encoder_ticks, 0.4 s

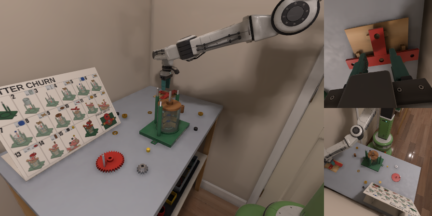R joints -4 67 84 41 -70 -77 -38, 905 -232 67, -1 1 -100, 0 -100 -1, 48. Torso joints 579. Base. Camera 359 724 472, 45 -76 -46, -84 -53 6
2004,2810,3000,2515,1252,1168,1611,48,579,0,0,2048

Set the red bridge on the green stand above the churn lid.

2013,2810,2996,2500,1253,1176,1617,48,579,0,0,2048
